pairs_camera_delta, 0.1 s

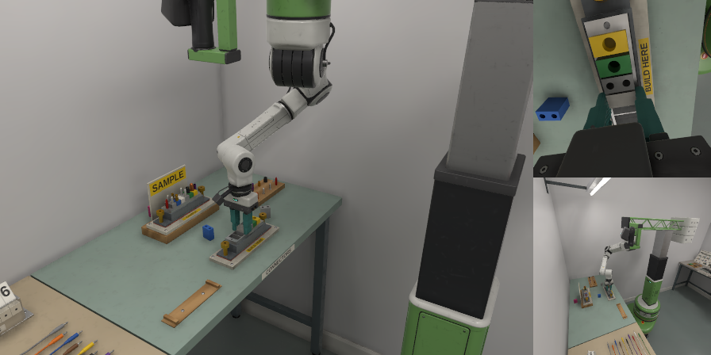R -77 154 1418, 1 90 43, 84 23 -50, 33. Base. Camera 1614, -1 -90 -43

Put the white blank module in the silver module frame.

position x=+0 y=+0 z=+0 grip=+15 | base forward=+0 left=+0 turn_left=+0.0
